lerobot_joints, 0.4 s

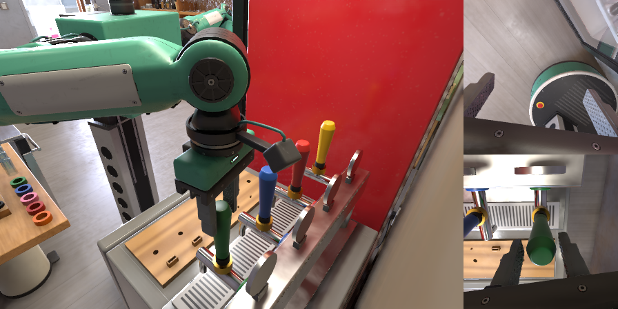R joints 106 56 -99 84 -82 95 -149, 640 -423 1153, 0 0 -100, -8 -100 0, 43. L joints 40 100 -92 130 -123 46 -109, 245 481 832, 1 -1 -100, 48 -88 1, 110. Torso joints 702. Base. Camera 780 -648 1431, -39 74 -55, 88 47 -1
{"right_j1.pos": 106.4, "right_j2.pos": 56.3, "right_j3.pos": -99.5, "right_j4.pos": 83.7, "right_j5.pos": -81.7, "right_j6.pos": 95.3, "right_j7.pos": -148.6, "right_grip.pos": 39, "left_j1.pos": 39.5, "left_j2.pos": 100.3, "left_j3.pos": -91.6, "left_j4.pos": 129.9, "left_j5.pos": -122.6, "left_j6.pos": 46.1, "left_j7.pos": -108.6, "left_grip.pos": 100, "t1.pos": 702.5, "forward.pos": 0.0, "left.pos": 0.0, "turn_left.pos": 0.0}

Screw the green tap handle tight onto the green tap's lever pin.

{"right_j1.pos": 106.4, "right_j2.pos": 56.2, "right_j3.pos": -99.4, "right_j4.pos": 83.5, "right_j5.pos": -81.7, "right_j6.pos": 95.4, "right_j7.pos": -148.8, "right_grip.pos": 3, "left_j1.pos": 39.5, "left_j2.pos": 100.4, "left_j3.pos": -91.6, "left_j4.pos": 129.9, "left_j5.pos": -122.6, "left_j6.pos": 46.1, "left_j7.pos": -108.6, "left_grip.pos": 100, "t1.pos": 702.5, "forward.pos": -0.1, "left.pos": 0.0, "turn_left.pos": 0.0}
